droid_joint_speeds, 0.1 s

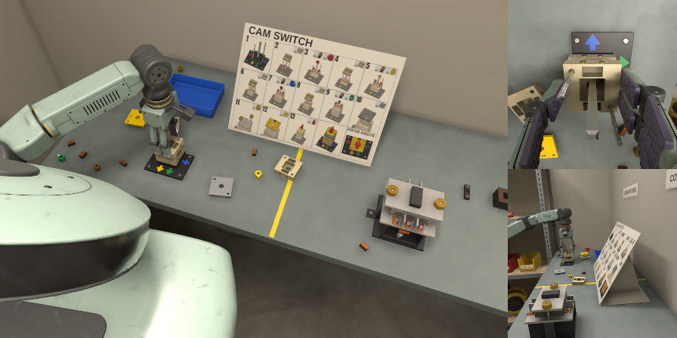R joints -68 101 77 111 76 98 54, 664 84 82, 0 0 -100, -99 17 0, 58. Torso joints 580. Base. Camera 24 -224 885, 59 7 -80, 16 -99 2

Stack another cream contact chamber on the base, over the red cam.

[-0.01, -0.04, 0.06, 0.04, 0.06, -0.05, -0.01, 0.55, 0.000, 0.000, 0.000, 0.00]
